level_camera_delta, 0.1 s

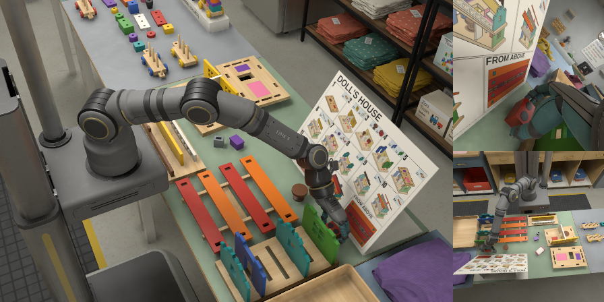R 280 1072 799, 0 100 0, 53 0 -85, 54, tips 13 6 105, 20 72 106, 6 72 106. Base. Camera 1103, 0 70 71, 100 0 0

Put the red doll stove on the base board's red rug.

R500500500500500500492t500505500i500496500m500495500 B500500500
